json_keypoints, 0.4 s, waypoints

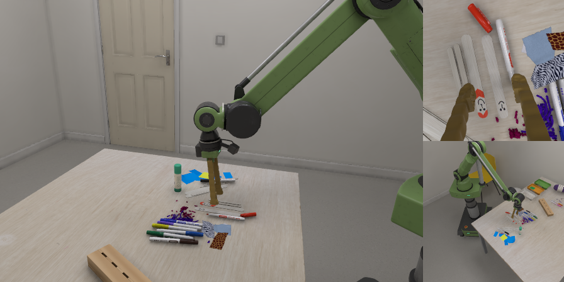R 446 614 790, -10 -10 -99, -70 71 0, 50. Camera -260 1085 1278, 79 -50 -34, -52 -85 3
{"arm": {"points": [457.8, 625.7, 908.8, 470.3, 588.6, 790.1, 421.2, 638.7, 790.0]}}

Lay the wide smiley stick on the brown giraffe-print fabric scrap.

{"arm": {"points": [462.5, 628.4, 908.1, 465.3, 601.2, 789.3, 435.1, 632.1, 789.4]}}
